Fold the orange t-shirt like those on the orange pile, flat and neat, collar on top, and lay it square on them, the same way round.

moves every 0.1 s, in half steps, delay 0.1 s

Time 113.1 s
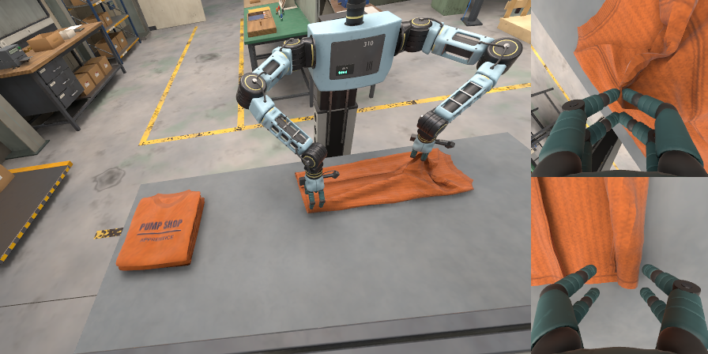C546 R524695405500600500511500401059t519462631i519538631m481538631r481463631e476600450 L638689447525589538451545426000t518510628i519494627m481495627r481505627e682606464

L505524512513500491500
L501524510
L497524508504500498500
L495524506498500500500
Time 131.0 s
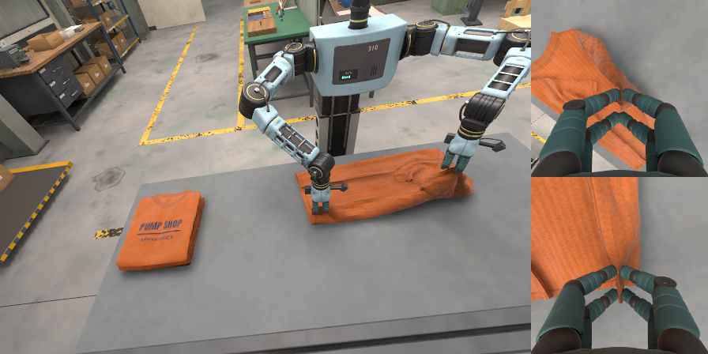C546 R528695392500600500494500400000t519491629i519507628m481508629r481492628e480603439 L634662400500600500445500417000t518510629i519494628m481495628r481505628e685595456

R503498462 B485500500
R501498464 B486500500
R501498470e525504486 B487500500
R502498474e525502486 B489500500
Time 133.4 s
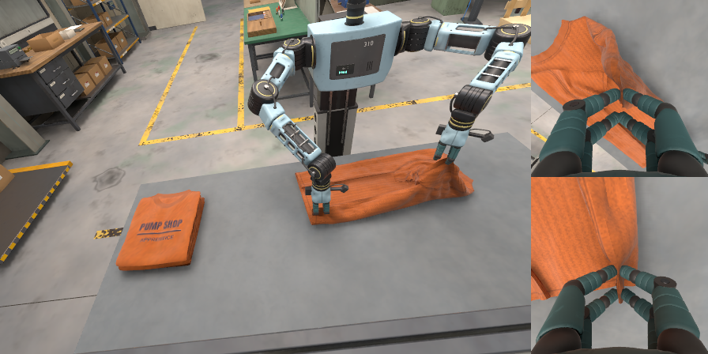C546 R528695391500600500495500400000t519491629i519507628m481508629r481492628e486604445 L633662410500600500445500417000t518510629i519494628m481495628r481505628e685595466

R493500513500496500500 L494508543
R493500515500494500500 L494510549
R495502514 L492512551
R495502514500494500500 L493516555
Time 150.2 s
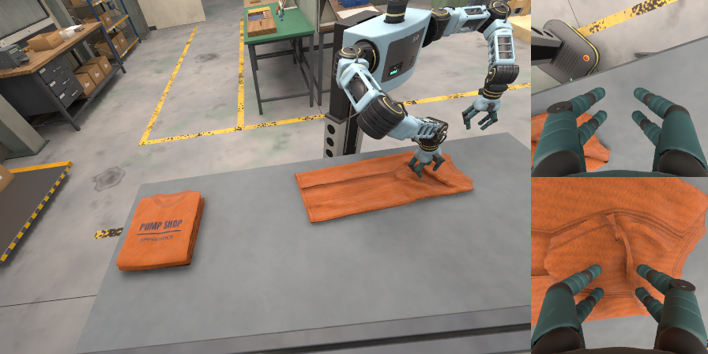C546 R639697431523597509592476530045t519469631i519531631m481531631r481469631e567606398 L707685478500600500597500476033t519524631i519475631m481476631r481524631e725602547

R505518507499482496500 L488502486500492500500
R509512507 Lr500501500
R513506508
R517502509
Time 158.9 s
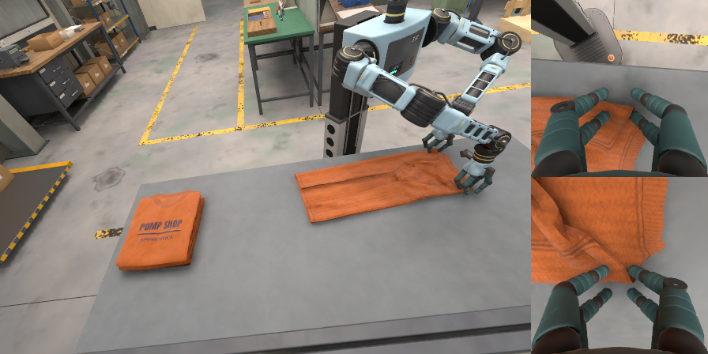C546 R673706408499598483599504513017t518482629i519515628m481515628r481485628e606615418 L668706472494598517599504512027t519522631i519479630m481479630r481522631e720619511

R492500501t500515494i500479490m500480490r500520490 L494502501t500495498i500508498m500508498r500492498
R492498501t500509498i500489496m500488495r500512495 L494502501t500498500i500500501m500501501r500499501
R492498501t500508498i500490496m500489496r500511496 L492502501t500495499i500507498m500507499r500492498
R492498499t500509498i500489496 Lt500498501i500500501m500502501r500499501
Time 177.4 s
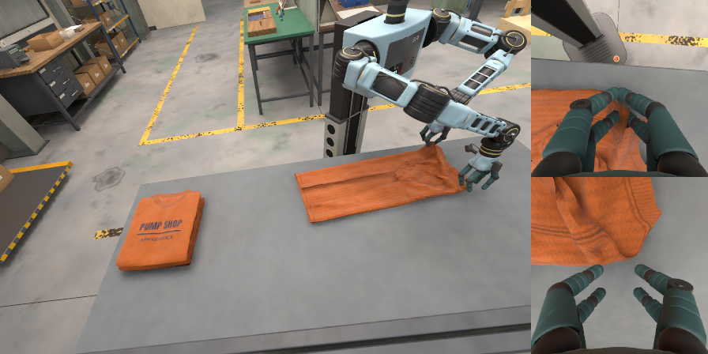C546 R672698407496598482599507515040t519472631i519528631m481528631r481472631e606610416 L659694470494598517599503513000t519503631i519494633m481495631r481511632e719616506

R490518513500486498500
R490522511500484498500i500501500m500501500r500499500
R491524509500484498500
R493526507500484498500
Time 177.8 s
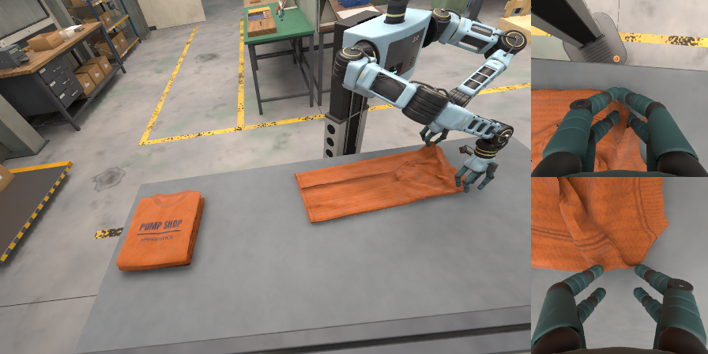C546 R671702409498598482597506523041t519472631i519528631m481528631r481472631e604611415 L659694470494598517599503513000t519503631i519494633m481495631r481511632e719616506

R495526505500486500500
R497522504500488500500
R498514502
R498508502500496498500t500499500
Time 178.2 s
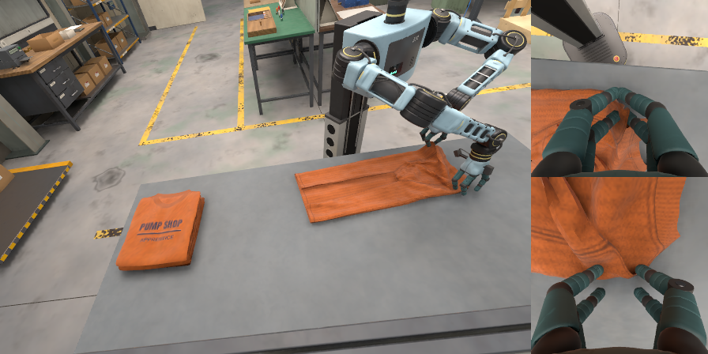C546 R671706409500598482595506530041t519472631i519528631m481529631r481471631e604613416 L659694470494598517599503513000t519503631i519494633m481495631r481511632e719616506

R496506501
hold
hold
Ri500501501
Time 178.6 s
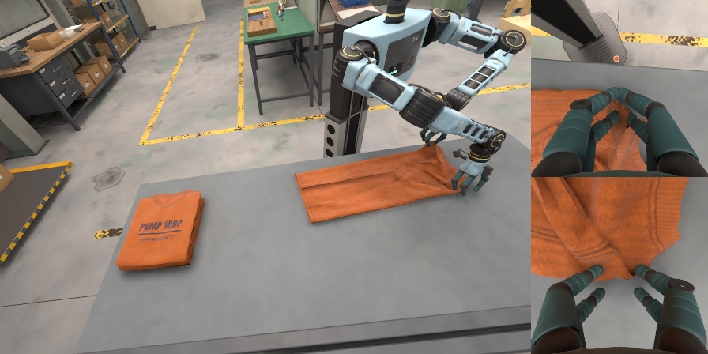C546 R671706410501598482595505531041t519471631i519528631m481529631r481471631e604614416 L659694470494598517599503513000t519503631i519494633m481495631r481511632e719616506

hold
hold
Ri500502501
Rt499499501
hold
hold
hold
Ri500502501
hold
Rt501499500
Ri500503501
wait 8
Ri500504501
hold
hold
hold
hold
hold
Rt499500500
hold
hold
hold
R496504501i500502501m500499500r500501500
R494504499t501505499i500493499m500492498r500508498
Rt501512497i500482495m500481495r500519495
R492504499t501520494i500470489m500471489r500529489
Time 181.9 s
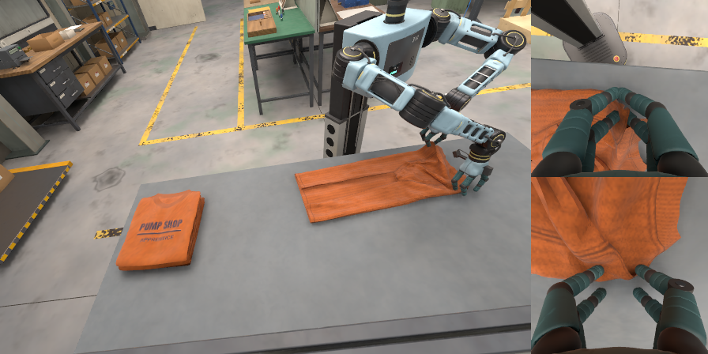C546 R671706409501598482595505531032t519476630i519524630m481522630r481478630e604614415 L659694470494598517599503513000t519503631i519494633m481495631r481511632e719616506

R492504499t500522492i500467486m500469486r500531486
R492502499t500516495i500479491m500480491r500520491
R492500499t500507500i500494500m500493499r500507499
R492500499t500504500i500497501m500496500r500504500
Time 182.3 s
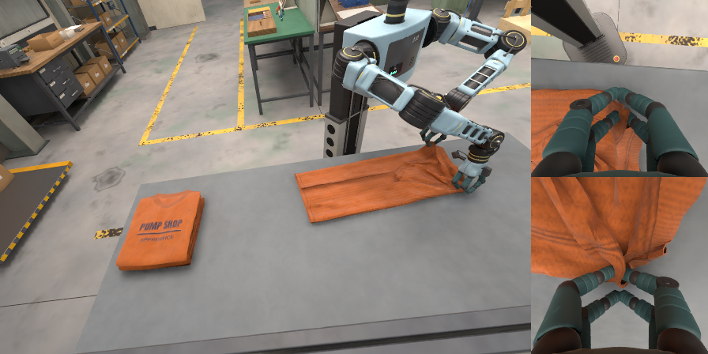C546 R670706409501598482595505531000t519489627i519505624m481506625r481495625e603614415 L659694470494598517599503513000t519503631i519494633m481495631r481511632e719616506

R492500499t500501501i500501502m500500501r500500501
R492502499t500496502i500506503m500506503r500494503
R492500499t500493503i500511504m500510504r500489504
R492502499t500494503i500507504m500507504r500492504
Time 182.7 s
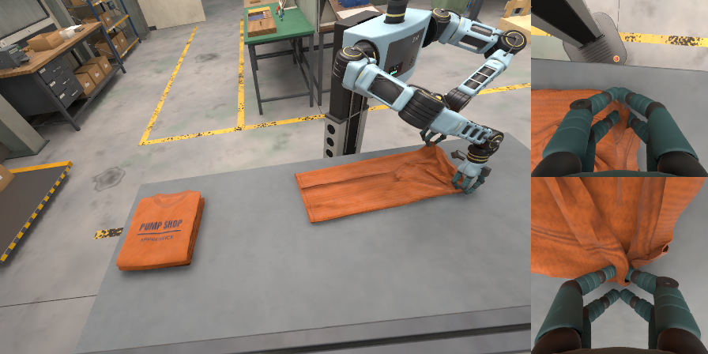C546 R669706409501598482595505531005t519488628i519510628m481511628r481489628e602613414 L659694470494598517599503513000t519503631i519494633m481495631r481511632e719616506

R492502499t500495503i500507504m500505503
R492502497t500499501i500499501m500498500r500503500
R490504496t500506498i500489496m500486495r500514495
R490504496t500512495i500479490m500476489r500523489
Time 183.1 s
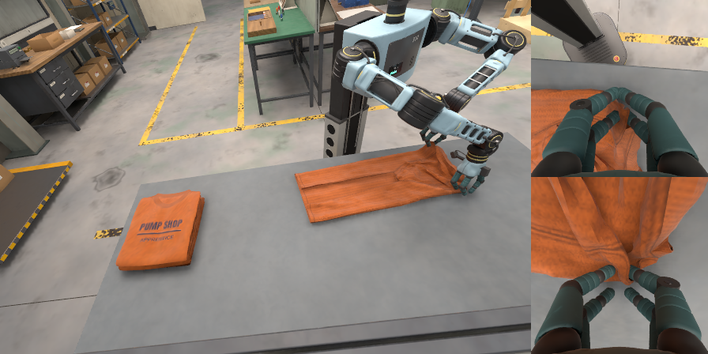C546 R668706409501598482595505531006t519489629i519511630m481511630r481489630e602613414 L659694470494598517599503513000t519503631i519494633m481495631r481511632e719616506

Rt500517492i500473484m500472484r500527484
R492502499t500516492i500475484m500476485r500524485
R492502499t500517491i500473483m500476484r500525484
R492502499
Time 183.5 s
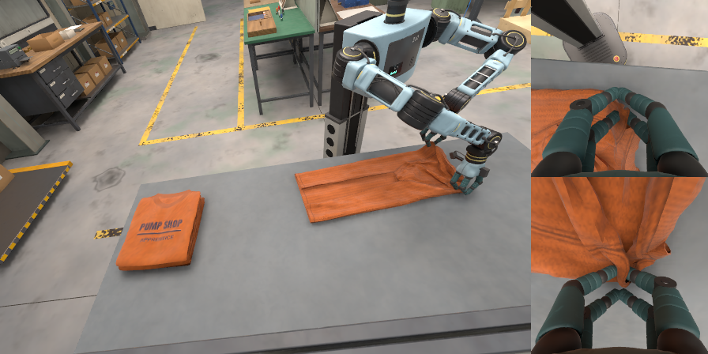C546 R667706409501598482595505531000t519491628i519507628m481505628r481495627e601613413 L659694470494598517599503513000t519503631i519494633m481495631r481511632e719616506

R492502499m500475483
R492502499
R492502499i500473482
hold
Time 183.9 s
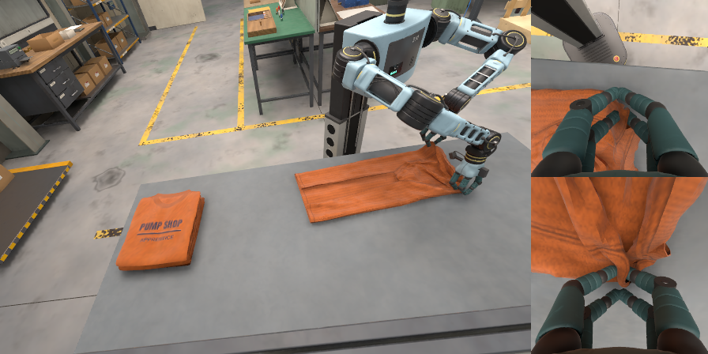C546 R667706408501598482595505531000t519491628i519507628m481505628r481495627e601613413 L659694470494598517599503513000t519503631i519494633m481495631r481511632e719616506

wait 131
Rt500517491
hold
hold
hold
hold
hold
hold
hold
hold
hold
hold
hold
hold
hold
hold
hold
hold
hold
hold
Le501474484
Le500440464
Le495410444
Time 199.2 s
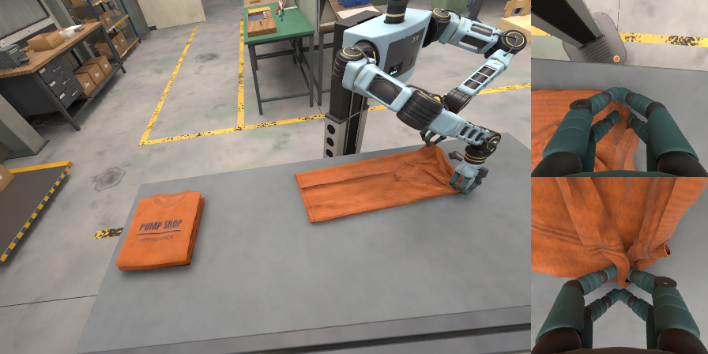C546 R667706408501598482595505531000t519491628i519507628m481505628r481495627e600612412 L659694470494598517599503513000t519503631i519494633m481495631r481511632e719613504

R496502499 Le484398435
Re498504500 L498498500e472390431
Re506498503 Le459388429
Le444386428
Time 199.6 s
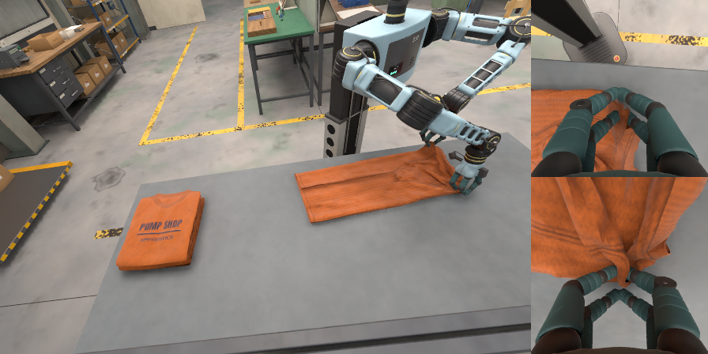C546 R667706408501598482595505531000t519491628i519507628m481505628r481495627e600613412 L659694470494598517599504512000t519503631i519494633m481495631r481511632e715596493

Le434392433
Le419400435
R492496499 L498494500e419416447
R485482496 L488484498e441438466
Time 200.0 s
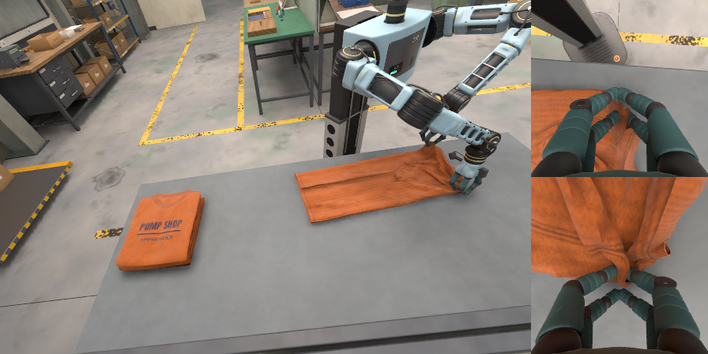C546 R667706408501598482595505531000t519491628i519507628m481505628r481495627e601612412 L659694471494598517599504512000t519503631i519494633m481495631r481511632e703579482

R475466492500502500500 L476474498
R467452491500504498500 L464466498500500498500
R461444490500504498500 L460460500
R457440489500504498500 L456456499
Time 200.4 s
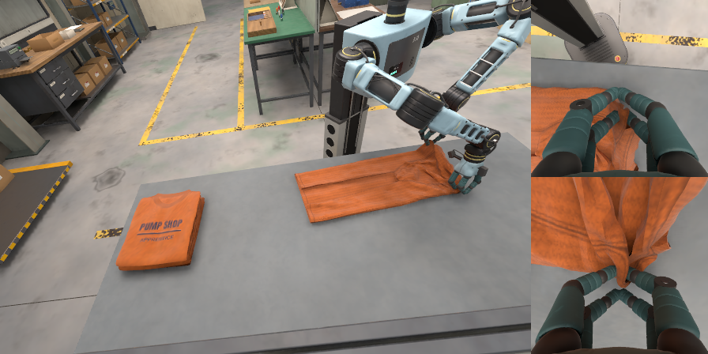C546 R663701407501598482595504530000t519491628i519507628m481505628r481495627e596607408 L655690470495598517599503513000t519503631i519494633m481495631r481511632e697573480

R453438489500504500500 L452454496
R451436490500506500500 L450452496
R447436490500506500500e447450473 L448450496e490488500
R447434490500506498500 L448446498e478478499
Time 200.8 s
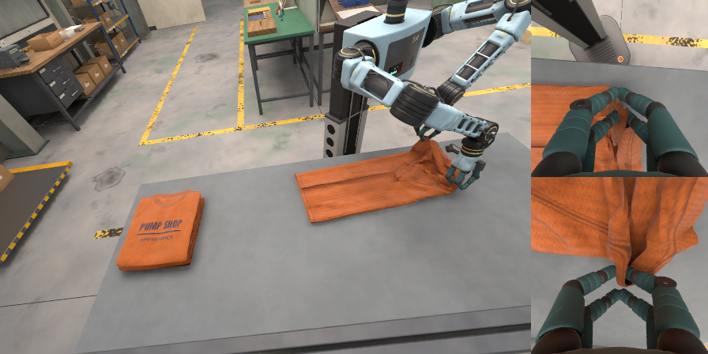C546 R655691405502598482596503528000t519491628i519507628m481505628r481495627e587599402 L648683469496598517599502513000t519503631i519494633m481495631r481511632e694569480

R445434491500506498500 L448446498500502498500e478474499
R443434491502506500500 L448444498
R443434491502506500500 L448446496
R445434491502506500500 L448444496
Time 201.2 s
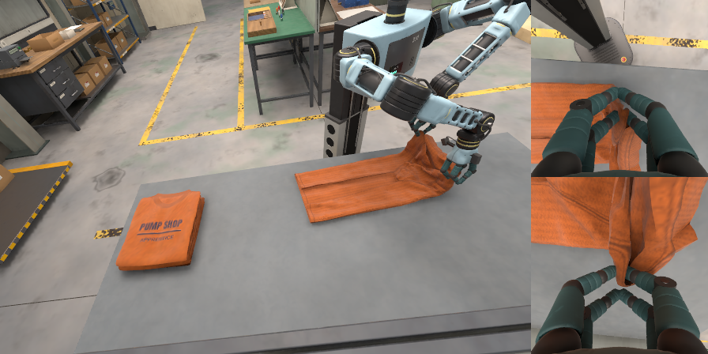C546 R648682403502598482597502525000t519491628i519507628m481505628r481495627e579593400 L640675468497598517599501512000t519503631i519494633m481495631r481511632e691566479

R445436491500506500500 L448446496
R447438492500506500500 L450448498500500500500
R449440492500506500500 L452450498
R452444494500506500500 L456452497
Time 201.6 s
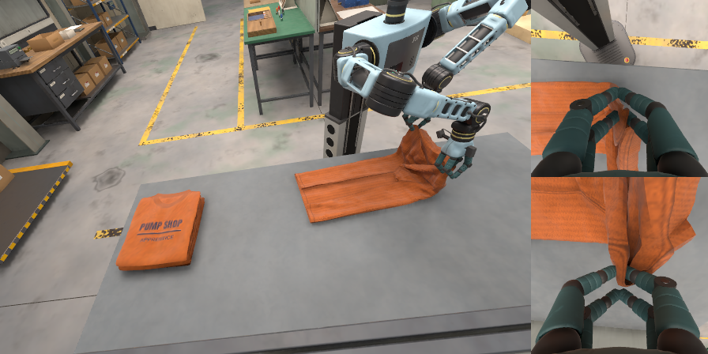C546 R638670401503598483598501522000t519491628i519507628m481505628r481495627e565586398 L631665467497598517599501512000t519503631i519494633m481495631r481511632e687561479

R454446495500506500500 L458454497e475480502
R458450495 L462456498500500500500
R462456496500504500500e453480505 L466460499
R466462499500504498500e459484506 L470464499500500498500
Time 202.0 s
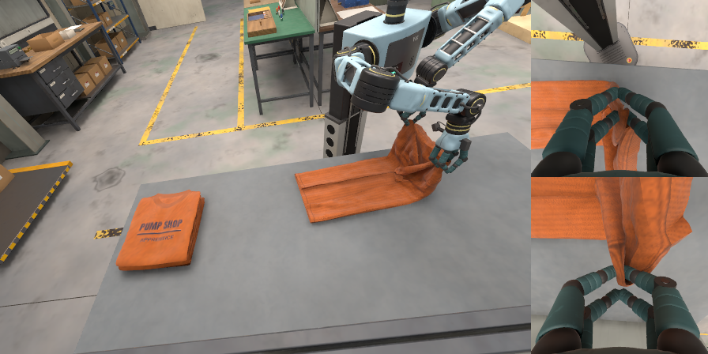C546 R631662400503598482598501519000t519491628i519507628m481505628r481495627e558583398 L625658466497599517599501512000t519503631i519494633m481495631r481511632e684559480

R474468498e467482507 L476472500
R484480499e481490505
hold
hold
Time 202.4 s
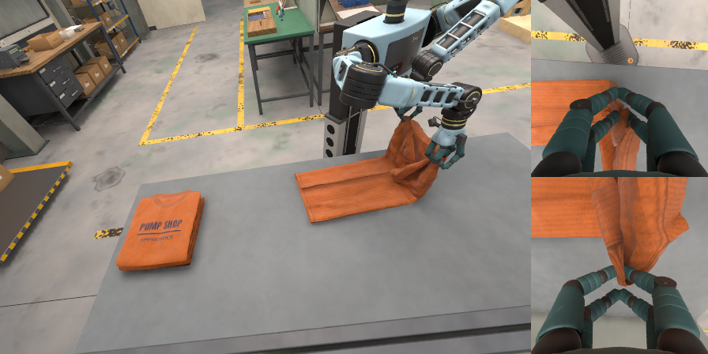C546 R626657399504598483598499517000t519491628i519507628m481505628r481495627e552580399 L621654466498598517599500512000t519503631i519494633m481495631r481511632e681557480

hold
hold
hold
hold
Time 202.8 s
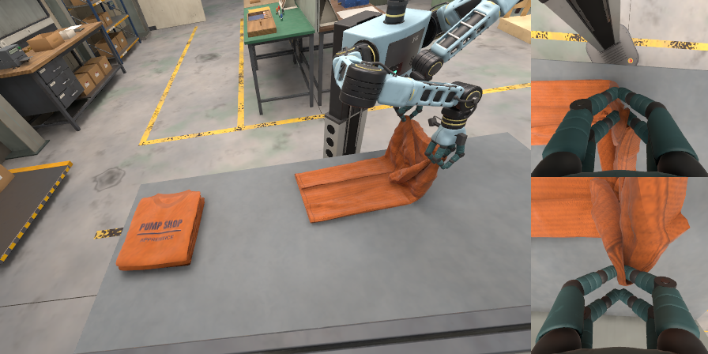C546 R626657399503598483598500517000t519491628i519507628m481505628r481495627e552580399 L621653466498598517599500512000t519503631i519494633m481495631r481511632e681557480

R499498504
R501498506 L503500505
hold
hold
hold
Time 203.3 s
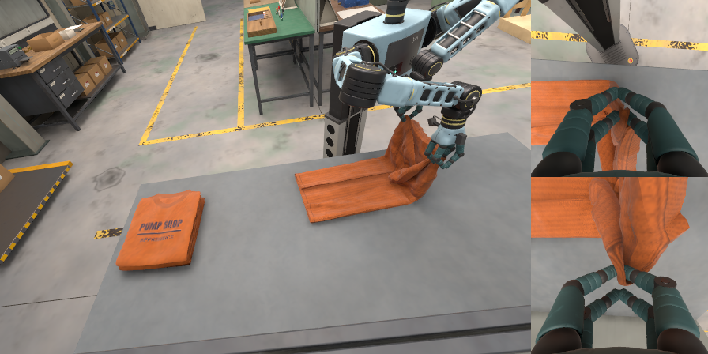C546 R626657399503598483599500517000t519491628i519507628m481505628r481495627e552580399 L621653466498598517599500512000t519503631i519494633m481495631r481511632e681557480

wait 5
B499498500
B494488500
B486474500
B479461500
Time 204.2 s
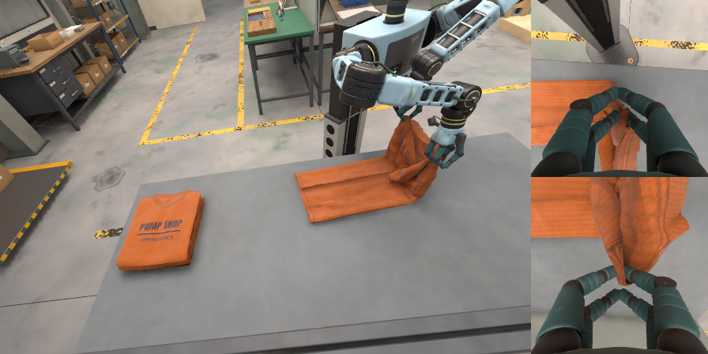C546 R625657399503598483599500517000t519491628i519507628m481505628r481495627e550580399 L620654466498598517599500512000t519503631i519494633m481495631r481511632e679557480

R484498499 B476454500
B477454500
B481462500
B488477500
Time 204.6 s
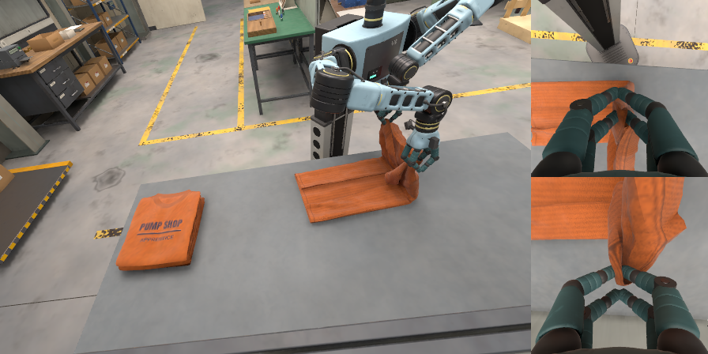C546 R601657397504598483599499517000t519491628i519507628m481505628r481495627e526580396 L595653463499598517599499512000t519503631i519494633m481495631r481511632e656557477

hold
hold
hold
hold
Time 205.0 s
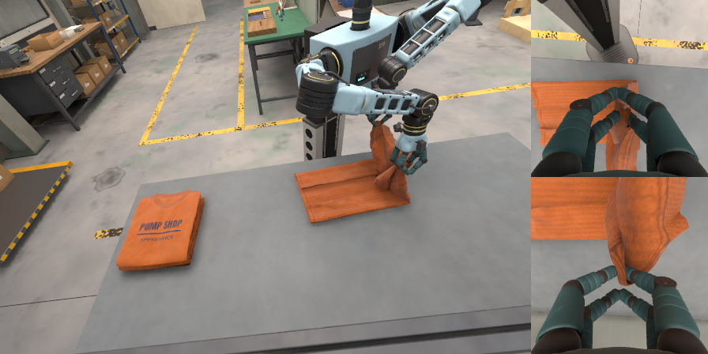C546 R600657397503598483598500517000t519491628i519507628m481505628r481495627e525580396 L594654463498598517599500512000t519503631i519494633m481495631r481511632e654557477

hold
hold
hold
hold
